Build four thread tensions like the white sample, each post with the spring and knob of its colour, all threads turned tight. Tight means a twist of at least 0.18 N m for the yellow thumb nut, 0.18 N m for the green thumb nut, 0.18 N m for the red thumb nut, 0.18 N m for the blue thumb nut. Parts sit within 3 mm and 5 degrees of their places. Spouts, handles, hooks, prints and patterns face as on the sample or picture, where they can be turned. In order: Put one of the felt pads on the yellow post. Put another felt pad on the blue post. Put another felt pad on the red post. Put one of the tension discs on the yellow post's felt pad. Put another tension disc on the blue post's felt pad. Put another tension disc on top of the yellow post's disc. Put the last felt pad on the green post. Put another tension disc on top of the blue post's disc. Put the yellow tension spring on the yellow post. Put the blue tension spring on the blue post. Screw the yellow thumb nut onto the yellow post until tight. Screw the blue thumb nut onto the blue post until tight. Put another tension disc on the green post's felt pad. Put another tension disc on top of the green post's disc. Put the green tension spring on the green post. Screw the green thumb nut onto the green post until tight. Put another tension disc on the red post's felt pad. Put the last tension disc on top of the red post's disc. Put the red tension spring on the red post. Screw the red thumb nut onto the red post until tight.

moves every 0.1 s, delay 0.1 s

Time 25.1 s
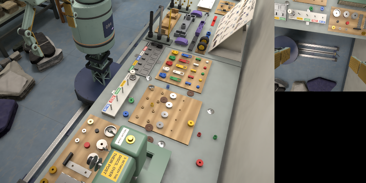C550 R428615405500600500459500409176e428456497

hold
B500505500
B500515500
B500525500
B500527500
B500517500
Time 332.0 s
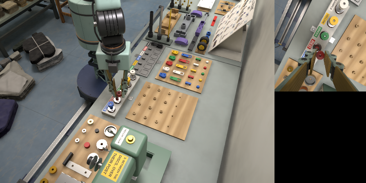C550 R478679400501600499600499497026e461492458

hold
hold
hold
hold
R499501499
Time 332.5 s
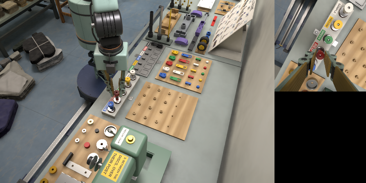C550 R477680400500600500600500498026e462493457

R499502499
R500503500
R500504500
R500506500
R500508500
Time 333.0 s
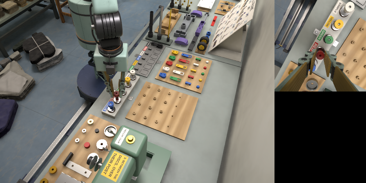C550 R476682400500600500600500498026e462494456

hold
hold
hold
R500501500500517500500
R500501500500534500500
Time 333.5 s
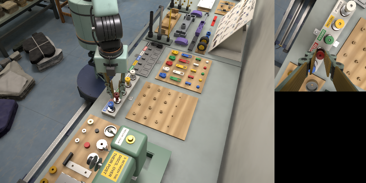C550 R476683400500600500599500488026e462495455

R500501500500540500500
R500501500500540500500
R500501500500540500500
R500501500500540500500
R500501500500540500500
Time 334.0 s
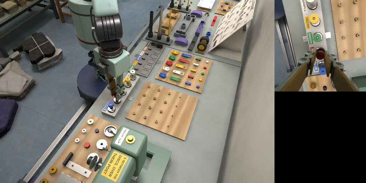C550 R476683400500600500564500423026e462495455

R500501500500540500500
R500501500500540500500
R500501500500540500500
R500501500500540500500
R500501500500540500500
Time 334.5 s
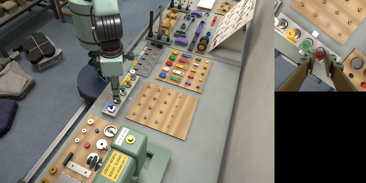C550 R476683400500600500494500400026e462495455

R500501500500540500500
R500501500500540500500
R500501500500540500500
R500501500500540500500
R500501500500540500500
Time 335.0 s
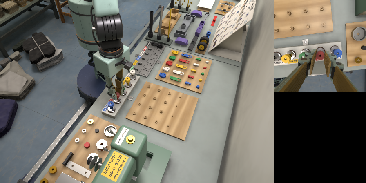C550 R476684400500600500427500432026e462495455

R500501500500540500500
R500501500500540500500
R500501500500540500500
R500501500500540500500
R500501500500539500500
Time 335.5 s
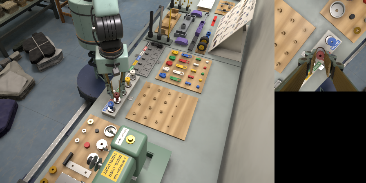C550 R476684400500600500400500494026e462495455

R500501500500540500500
R500501500500540500500
R500501500500540500500
R500501500500540500500
R500501500500540500500
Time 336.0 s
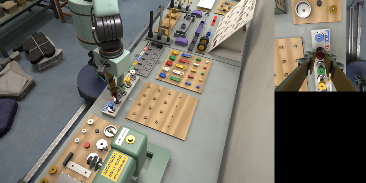C550 R477684400500600500424500564026e462495455

R500501500500540500500
R500501500500539500500
R500501500500540500500
R500501500500540500500
R500501500500540500500
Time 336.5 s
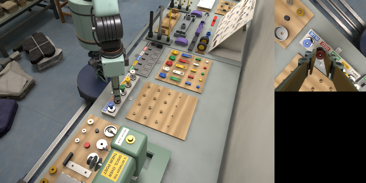C550 R477684400500600500489500599026e462495455

R500501500500540500500
R500501500500540500500
R500501500500539500500
R500501500500540500500
R500501500500540500500
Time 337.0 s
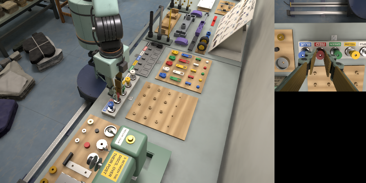C550 R477684400500600500560500580026e462495455

R500501500500534500500
R500501500500518500500
hold
hold
R500501500500483500510
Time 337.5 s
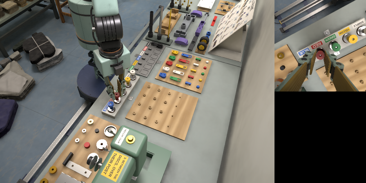C550 R477684400500600500586500551026e462495455

R500501500500466500506
R500501500500459500500
R501501500500459500500
R501500500500459500500
R500500500500459500500
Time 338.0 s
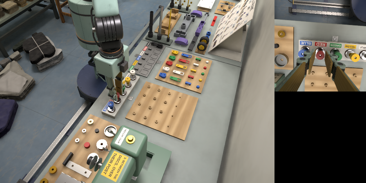C550 R477684400500600500540500592032e462496455

R499500500500460500500
R500500500500461500500
R500499500500460500500
R500500500500460500500
R500500501500461500500
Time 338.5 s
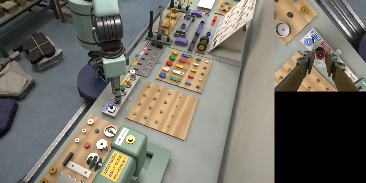C550 R477684400500600500465500594032e462496455

R500500500500460500500
R500499500500460500500
R499500500500460500500
R499500500500461500500
R500500500500460500500
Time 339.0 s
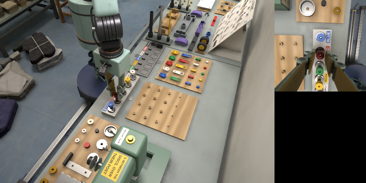C550 R476684400500600500410500544032e462495455

R500500500500460500500
R500500500500461500500
R500500500500460500500
R500500500500460500500
R500500500500460500500
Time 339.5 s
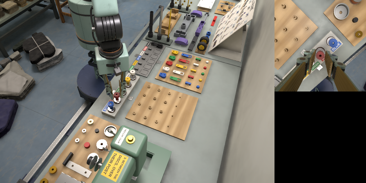C550 R476684400500600500405500470032e462495455

R500500500500460500500
R500500500500460500500
R500499500500461500500
R500499500500461500500
R500500500500460500500
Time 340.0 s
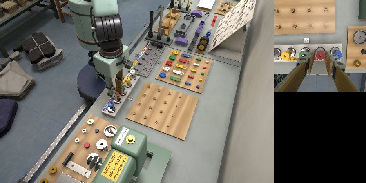C550 R476683400500600500451500413032e462495455

R500500500499460500500
R500500500499460500500
R500500500500460500500
R500500499500460500500
R500500500500461500500
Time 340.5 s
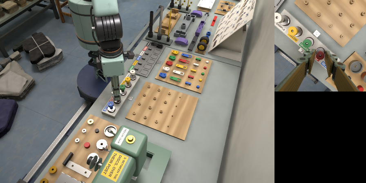C550 R477684400500600500532500405032e462495455

R500499501500461500500
R500500500500460500500
R500500500500460500500
R500500500500460500500
R500500500500460500500
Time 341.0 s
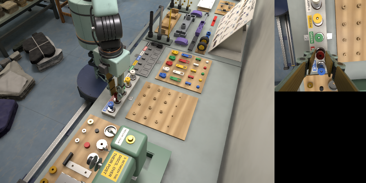C550 R477683400500600500589500454032e462495455

R500500500500461500500
R500500500500467500500
R500500500500482500500
hold
hold
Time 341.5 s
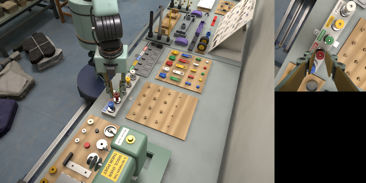C550 R476683400500600500600500498032e462495455

R500500500500517500488
R500500500500534500500
R500500500500540500500
R500500500500540500500
R500500500500540500500
